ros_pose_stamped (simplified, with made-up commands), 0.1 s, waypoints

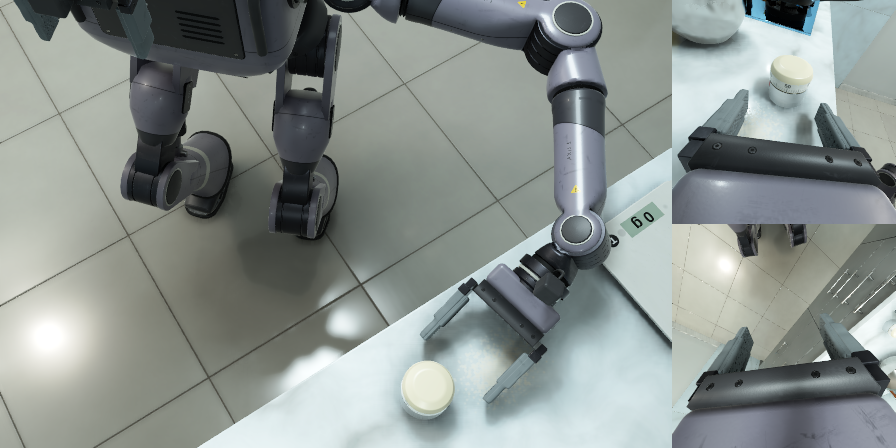R 339 37 302, 0 0 -100, 0 100 0, 94. L 526 490 29, 78 -53 -34, -57 -82 0, 94. Camera 746 379 908, -38 -8 -92, -22 98 0
right_pose: {position: {x: 0.3392, y: 0.0373, z: 0.3015}, orientation: {x: 0.000, y: 1.000, z: 0.001, w: 0.001}}
right_gripper: {position: 0.0940}
left_pose: {position: {x: 0.5265, y: 0.4903, z: 0.0285}, orientation: {x: 0.781, y: -0.243, z: 0.550, w: 0.170}}
left_gripper: {position: 0.0940}

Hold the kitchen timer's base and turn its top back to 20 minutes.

left_pose: {position: {x: 0.5318, y: 0.4830, z: 0.0287}, orientation: {x: 0.779, y: -0.248, z: 0.548, w: 0.174}}
